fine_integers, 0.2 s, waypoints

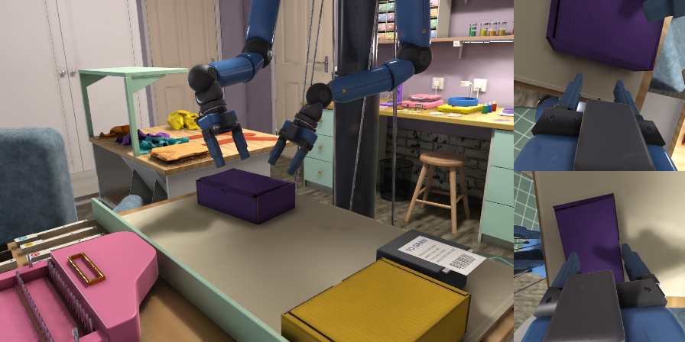R 563 -30 147, 2 43 -90, 100 -6 -1, 80. L 409 18 97, 49 -25 -84, -5 -96 26, 60. Base. Camera 1333 670 423, -75 -60 -29, -62 78 -3
56343,-3019,14692,-20451,-19134,-4512,7964,40920,1842,9708,27791,246,7382,5990,0,0,0

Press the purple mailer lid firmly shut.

56591,-3333,14492,-20778,-19487,-4856,3964,40866,1856,9780,27809,254,7409,5990,-38,-15,-1
